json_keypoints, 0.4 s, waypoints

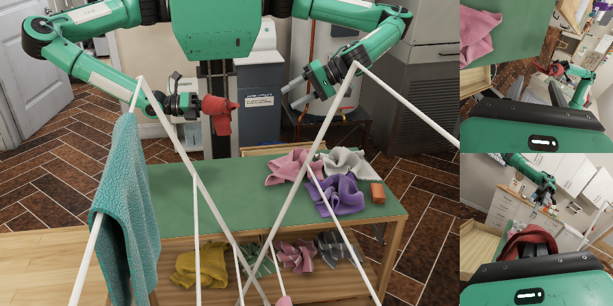R 466 -18 1063, 17 99 -3, 74 -10 67, 3. L 500 185 1088, -10 -85 -52, 10 -53 84, 54. Base. Camera 1498 -81 1531, -85 7 -53, 10 99 -4
{"right": {"points": [446.4, -136.1, 1066.7, 457.8, -16.6, 1055.5, 474.9, -19.1, 1071.1]}, "left": {"points": [511.7, 286.8, 1150.7, 503.2, 165.4, 1119.5, 496.0, 204.6, 1057.1]}, "base": [0.0, 0.0, 0.000]}

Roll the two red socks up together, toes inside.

{"right": {"points": [417.3, -103.7, 1063.1, 426.2, 14.9, 1044.2, 441.5, 14.1, 1057.1]}, "left": {"points": [476.2, 320.0, 1144.4, 483.1, 201.3, 1101.7, 457.6, 247.3, 1042.7]}}
